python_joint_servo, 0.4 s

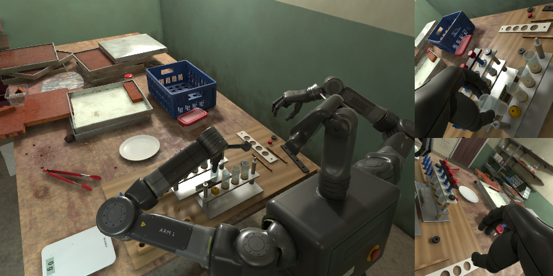R joints 77 79 -42 109 111 -59 -20, 501 -293 270, 23 25 -94, 63 70 34, 40, tips 14 20 124, 24 75 126, 6 75 125, -10 40 66, -21 39 59. L joints 101 44 -66 129 73 -85 51, 438 84 225, 2 0 -100, -84 54 -2, 25, tips 15 -27 124, 24 -68 125, 7 -67 125, -10 -42 58, -22 -41 52. Torso joints 152. Base. Camera -122 467 886, 66 -42 -62, -53 -85 1
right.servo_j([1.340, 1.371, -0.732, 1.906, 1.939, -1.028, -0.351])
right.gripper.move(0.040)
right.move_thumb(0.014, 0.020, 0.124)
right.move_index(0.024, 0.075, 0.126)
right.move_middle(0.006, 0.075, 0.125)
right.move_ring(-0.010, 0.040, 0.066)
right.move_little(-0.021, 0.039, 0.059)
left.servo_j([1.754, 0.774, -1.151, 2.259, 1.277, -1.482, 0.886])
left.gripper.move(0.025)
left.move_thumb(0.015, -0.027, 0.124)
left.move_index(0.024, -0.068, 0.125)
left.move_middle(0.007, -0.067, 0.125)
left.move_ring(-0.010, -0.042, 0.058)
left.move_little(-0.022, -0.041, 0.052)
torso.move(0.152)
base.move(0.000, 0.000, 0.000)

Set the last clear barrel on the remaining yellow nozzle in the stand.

right.servo_j([1.342, 1.372, -0.730, 1.907, 1.941, -1.030, -0.350])
right.move_thumb(0.015, 0.019, 0.124)
right.move_index(0.024, 0.074, 0.126)
left.servo_j([1.659, 0.783, -1.240, 2.307, 1.125, -1.405, 0.934])
left.gripper.move(0.011)
left.move_thumb(0.015, -0.029, 0.124)
left.move_index(0.023, -0.066, 0.125)
left.move_middle(0.007, -0.064, 0.124)
left.move_ring(-0.010, -0.041, 0.060)
left.move_little(-0.021, -0.040, 0.055)
torso.move(0.151)
